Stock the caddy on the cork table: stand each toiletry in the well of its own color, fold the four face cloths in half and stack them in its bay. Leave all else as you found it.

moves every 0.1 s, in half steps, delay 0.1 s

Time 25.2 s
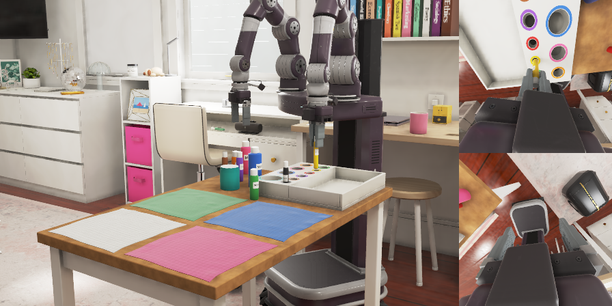C511 R508582812500600500461500592094e533464832 L567589707500600500445500583014e581468733

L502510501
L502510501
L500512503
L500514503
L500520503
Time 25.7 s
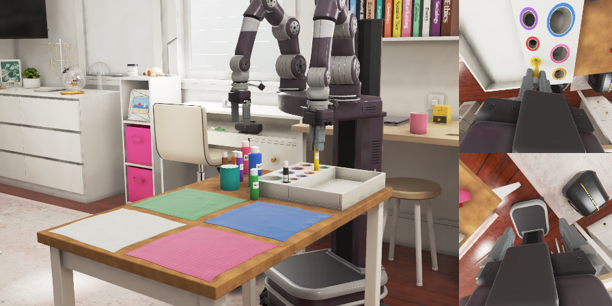C511 R508582812500600500461500592094e533464832 L568593707500600500445500583014e580471730

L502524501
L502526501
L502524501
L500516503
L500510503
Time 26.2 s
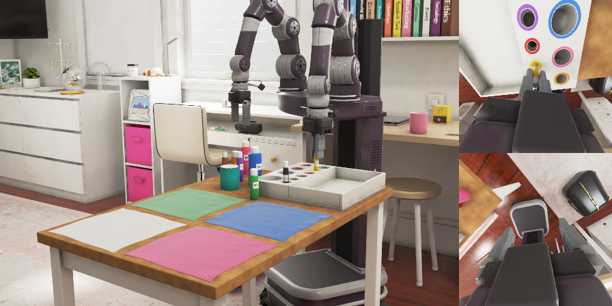C511 R508582812500600500461500592094e533464832 L568599707500600500445500583014e578475726

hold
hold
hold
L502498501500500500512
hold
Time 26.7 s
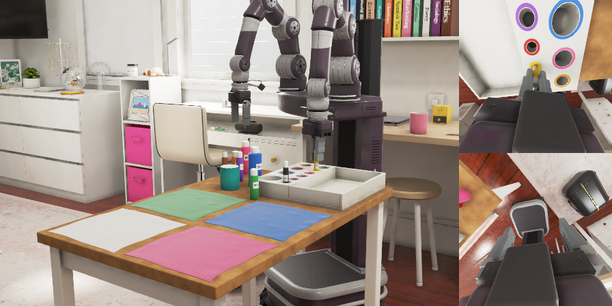C511 R508582812500600500461500592094e533464832 L568600707500600500445500583015e577476726

hold
hold
hold
hold
L500490503
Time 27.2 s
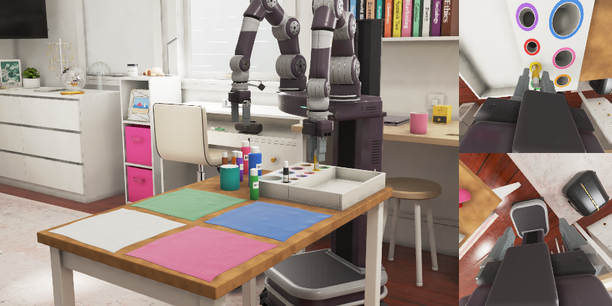C511 R508582812500600500461500592094e533464832 L568600707500600500445500583026e577476726

L500482503
L500468503
L500454503500500500527
L500436503
L497428505
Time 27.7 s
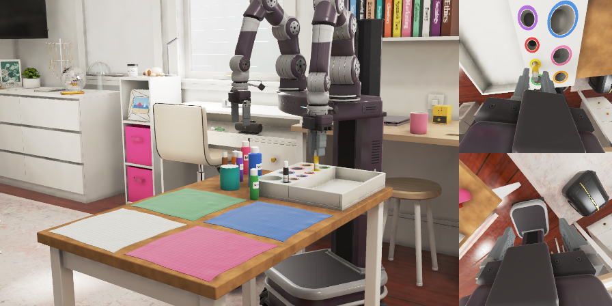C511 R508582812500600500461500592094e533464832 L567593707500600500445500583050e581469732

L479442519500506500500
L460464535500510500500
L445484547500514500500
L437494554501518498500
L434500559503520500500
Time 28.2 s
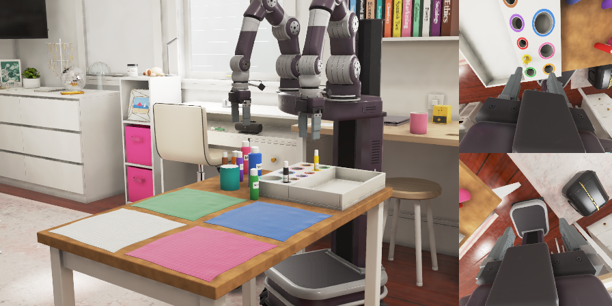C511 R508582812500600500461500592094e533464832 L559582714500600499451501587053e578464743

L431500559502520501500
L431500559500518503500
L430500561500518503500
L430500561502520501500
L430500561502520501500
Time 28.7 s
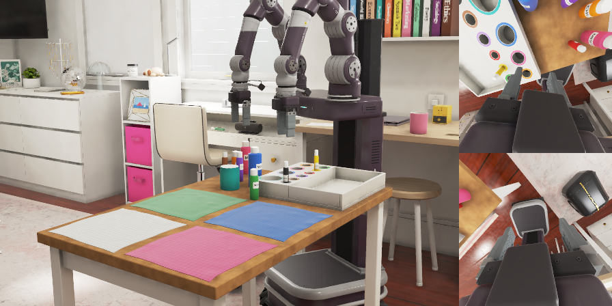C511 R508582812499600500461500592094e533464832 L541582729501600499467501594053e568465750

L430500561502518501500
L430500561502518501500
L428500559502520501500
L432500557502520501500
L442500550502520501500
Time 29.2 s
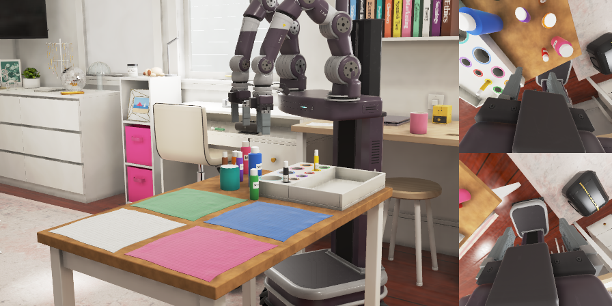C511 R508582812500600500461500592094e533464832 L523583744501600499484501599053e559468757

L457502540500518503500
L464510533500512503500
L468516528
L479518519
L491516509502500501500
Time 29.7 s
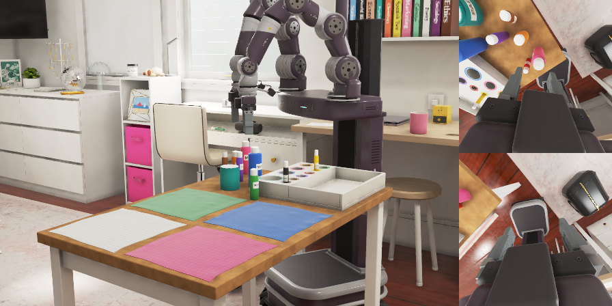C511 R508582812500600500461500592094e533464832 L512585753501600499495501600053e552472761

L499510502
hold
hold
hold
L502502501
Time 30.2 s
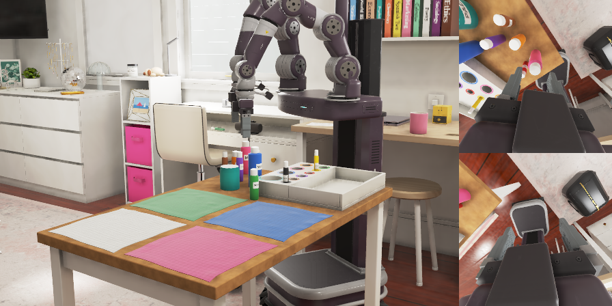C511 R508582812500600500461500592094e533464832 L512587753500600500495500600053e551472761

L502510501
L502520501
L503530500
L503538500
L504544501502500501500
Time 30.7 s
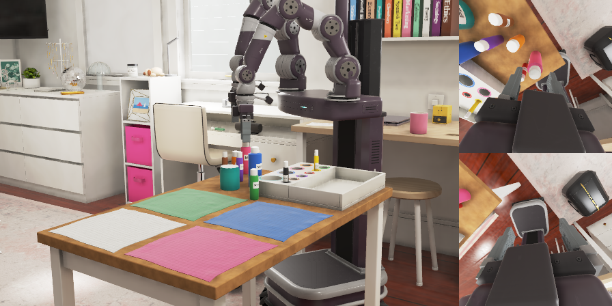C511 R508582812500600500461500592094e533464832 L512592753501600500495500600053e549475760

L502540501
L502534501
L502524501
L503514500
L502506501
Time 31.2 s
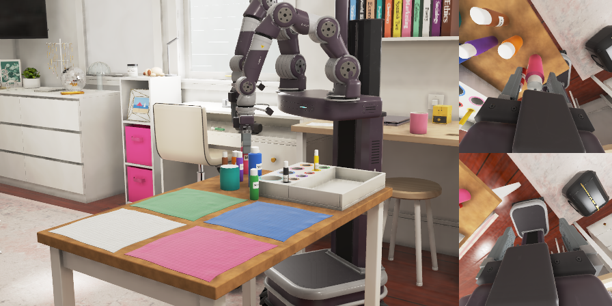C511 R508582812500600500461500592094e533464832 L512602753500600500495500600053e543482759

L502500501
L502498501
L502498501500500500497
hold
L502498501500500500497
L503498500500500500497
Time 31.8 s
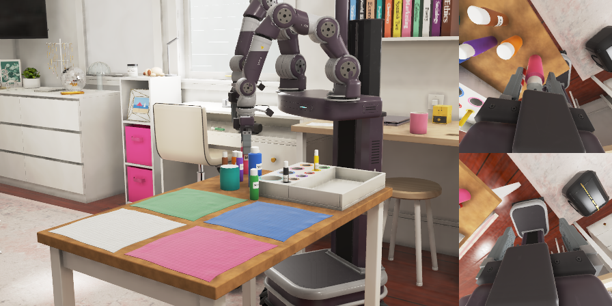C511 R508582812500600500461500592094e533464832 L512602754500600500495500600049e543482759

L503498500499500502497
L500498500499500502497
L502498501500500500497
L502498501500500500497
L502498501500500500497
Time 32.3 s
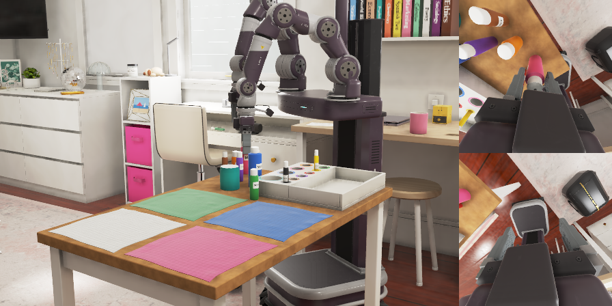C511 R508582812500600500461500592094e533464832 L512602753500600500495500600043e543482759

L502498501500500500497
L502500501500500500497
L502500501500500500497
L502498501500500500497
L502498501500500500497
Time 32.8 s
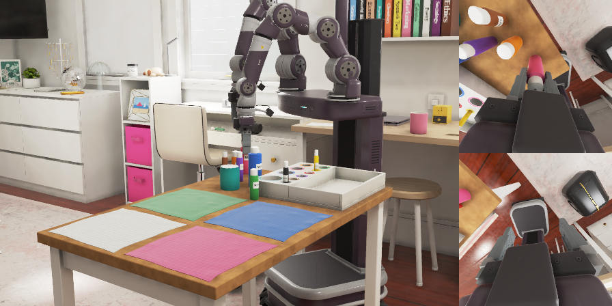C511 R508582812500600500461500592094e533464832 L512602754500600500495500600035e543482759

L500498500500500500497
hold
L503498500500500500497
hold
L502498501
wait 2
L500490500
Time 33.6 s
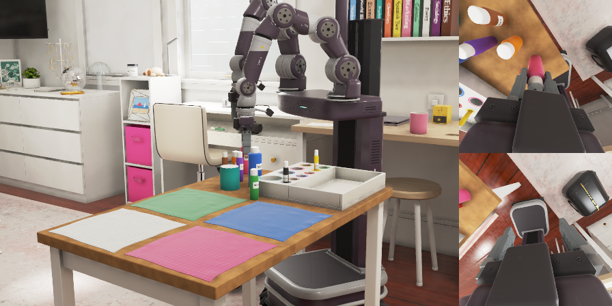C511 R508582812500600500461500592094e533464832 L512602753500600500495500600035e543482759

L500480500
L503464500
L503448500
L502430501
L502416501
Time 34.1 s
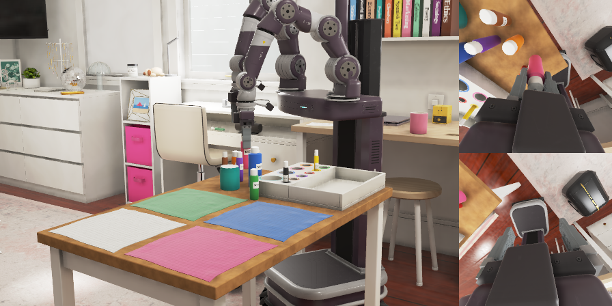C511 R508582812500600500461500592094e533464832 L512595753500600500495500600035e547477760

L508410496
L516414487
L535434468
L553462449
L566484439
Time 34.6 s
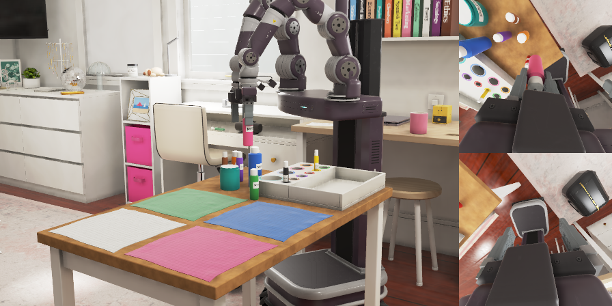C511 R508582812500600500461500592094e533464832 L517574749500600500495500600035e563464759

L570494437500498500497
L571498435
L572500433498500499500
L574500434
L574498434
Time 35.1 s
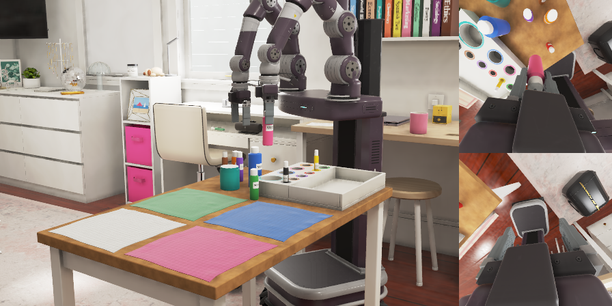C511 R508582812500600500461500592094e533464832 L532573734499600501494499600035e571461754

L571500435
L570504437
L560524447
L546546459
L527556475
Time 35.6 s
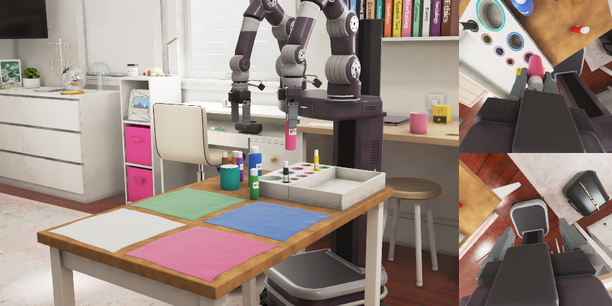C511 R508582812500600500461500592094e533464832 L549575718499600501494499600035e578461747

L511552491
L503540500
L502524501
L502510501
hold
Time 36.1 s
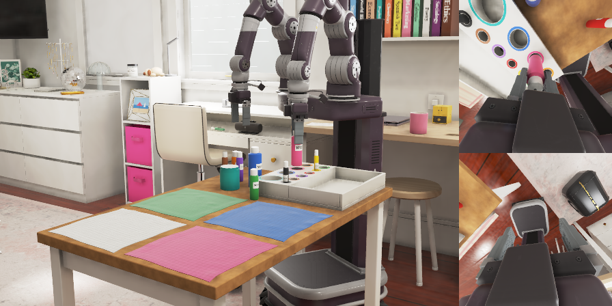C511 R508582812500600500461500592094e533464832 L553587714500600501494499600035e574468738

hold
hold
L503500502
Re502500501 L503504502e493500493
L504506505
L502508504
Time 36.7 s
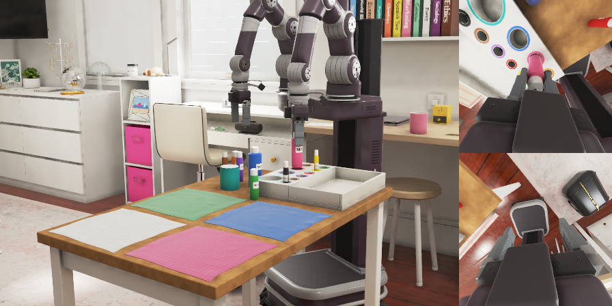C511 R508582812500600500461500592094e533464832 L553588715500600501494499600035e573468737

L502510504
L502512501
L502512501
L502514501
L502518501
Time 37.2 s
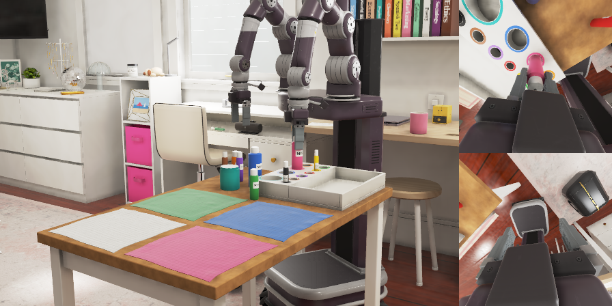C511 R508582812500600500461500592094e533464832 L553592715500600501494499600035e571470735

L502522501
L500524503
L502524504
L502516501
L502510501
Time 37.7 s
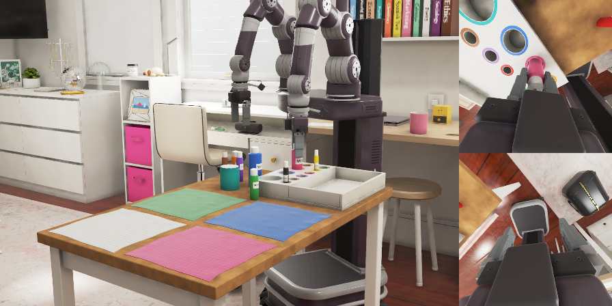C511 R508582812500600500461500592094e533464832 L553599715500600501494499600035e568475732

hold
hold
hold
hold
L502498501498500499512
hold
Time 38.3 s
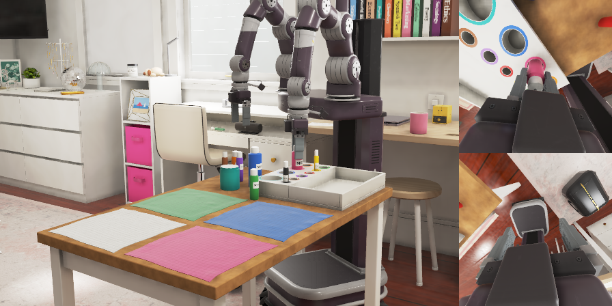C511 R508582812500600500461500592094e533464832 L553599715500600500494500600035e568475732

hold
hold
hold
hold
hold
